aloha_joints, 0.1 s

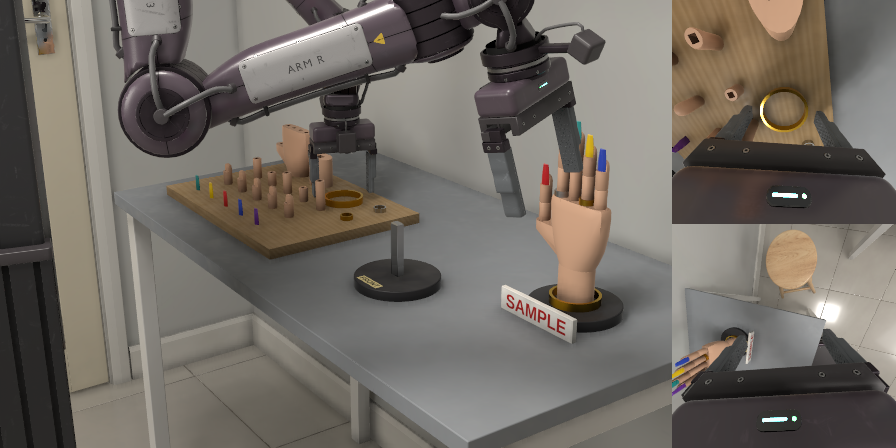R joints -3 2 17 114 13 -97 30, 449 -366 1025, 23 -8 -97, -85 -51 -16, 110. L joints 60 42 -112 55 -42 3 14, 467 382 796, 0 0 -100, 99 -10 0, 90. Torso joints 915. Base. Camera -64 -1261 1346, 28 90 -34, 95 -31 -2
[1.043, 0.726, -1.960, 0.958, -0.738, 0.053, 0.239, 0.82, -0.048, 0.026, 0.296, 1.983, 0.232, -1.697, 0.530, 1.00, 0.915, 0.000, 0.000, 0.000]

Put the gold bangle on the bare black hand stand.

[1.017, 0.696, -1.960, 0.907, -0.719, 0.066, 0.232, 0.82, -0.049, 0.026, 0.296, 1.984, 0.232, -1.697, 0.530, 1.00, 0.915, 0.000, 0.000, 0.000]
